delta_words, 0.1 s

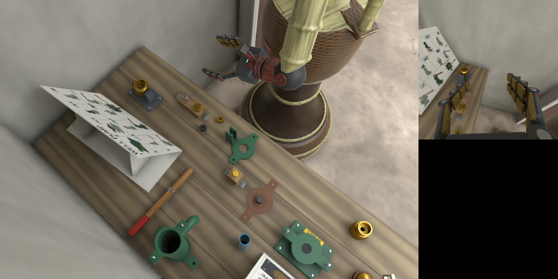R -34 883 657, -71 43 56, 49 -27 83, 94. Camera 1975, -5 92 39, 100 6 0

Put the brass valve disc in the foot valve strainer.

R right 6 down 34 near 13 tipnear 6 ccw 5 tipright 6 close 40
